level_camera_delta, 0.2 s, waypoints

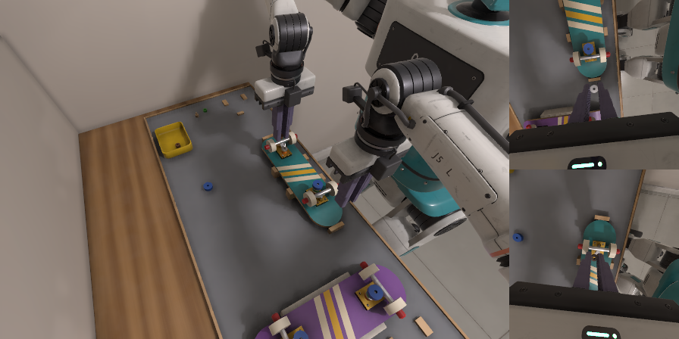R 59 473 485, 0 100 0, 90 0 44, 13. L 178 445 269, 0 100 0, 90 0 44, 17. Base. Camera 588, -2 79 61, 100 2 0

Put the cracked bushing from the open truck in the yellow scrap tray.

R419499522500500500487 L500500500500499500484 B500500500
